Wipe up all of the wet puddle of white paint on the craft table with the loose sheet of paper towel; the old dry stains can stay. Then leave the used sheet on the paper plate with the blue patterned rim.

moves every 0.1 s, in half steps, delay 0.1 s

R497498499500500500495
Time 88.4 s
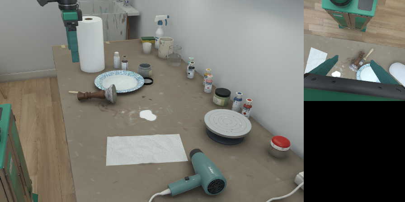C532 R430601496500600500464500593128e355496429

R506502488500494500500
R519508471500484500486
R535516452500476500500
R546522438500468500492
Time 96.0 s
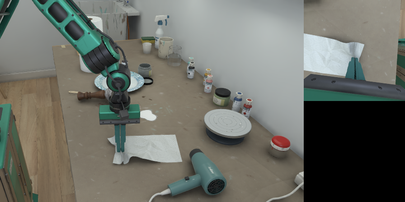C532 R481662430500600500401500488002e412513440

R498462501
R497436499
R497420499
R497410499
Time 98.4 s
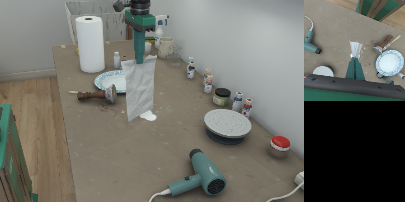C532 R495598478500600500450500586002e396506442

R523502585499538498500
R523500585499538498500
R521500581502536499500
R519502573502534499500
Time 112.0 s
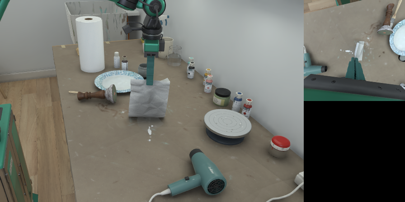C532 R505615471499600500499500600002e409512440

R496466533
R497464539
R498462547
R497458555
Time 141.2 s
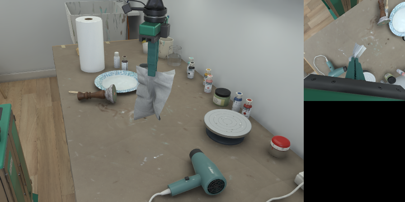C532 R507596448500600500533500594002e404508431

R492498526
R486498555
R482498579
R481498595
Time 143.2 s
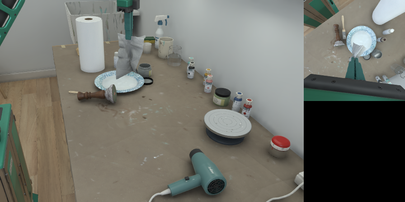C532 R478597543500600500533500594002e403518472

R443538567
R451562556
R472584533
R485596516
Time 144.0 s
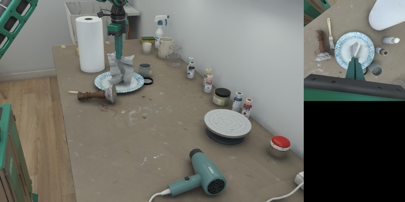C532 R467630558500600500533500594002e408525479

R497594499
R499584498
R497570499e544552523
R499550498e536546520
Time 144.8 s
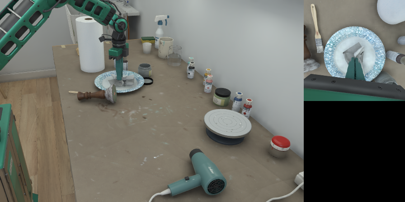C532 R467656558500600500533500594002e418535482

R497496499499500498540
R497496499499500498540
R497494499500500500540
R499490498500500500540
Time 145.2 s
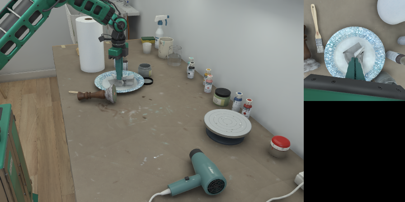C532 R467656558501600500533500594002e418535482

R497478499500500500540
R496464500500500500523
R496440497
R493418494
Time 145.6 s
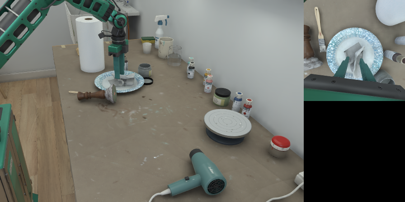C532 R467650558500600500533500595042e416533481

R486412485
R478416477
R470422465
R463432460
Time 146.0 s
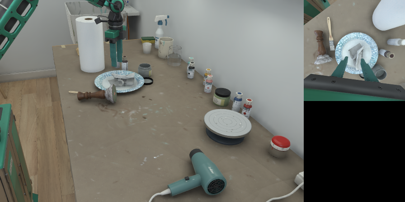C532 R463632555501600500533500595051e410525476

R466444461
R471458467
R482480482
R491492491
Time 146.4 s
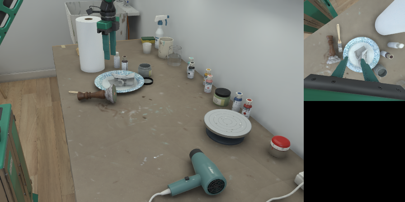C532 R457621547501600500533500594051e403516467

hold
R497498499
hold
hold
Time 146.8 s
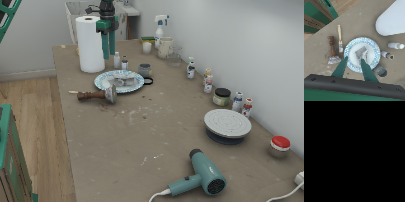C532 R457621547500600500533500594051e402515466

hold
hold
hold
hold
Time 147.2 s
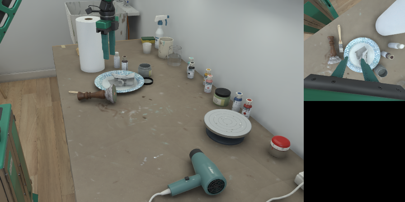C532 R457621547500600500533500594051e402515466

hold
hold
hold
hold
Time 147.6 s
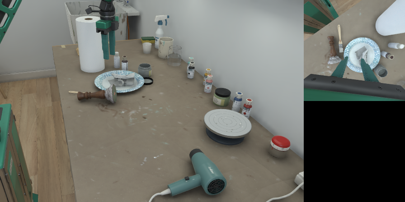C532 R457621547500600500533500594051e402515466

hold
hold
hold
hold
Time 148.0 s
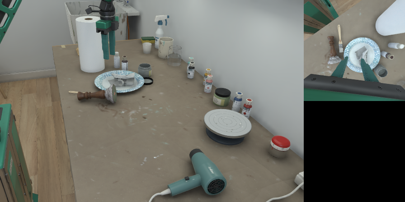C532 R457621547500600500533500594051e402515466

done
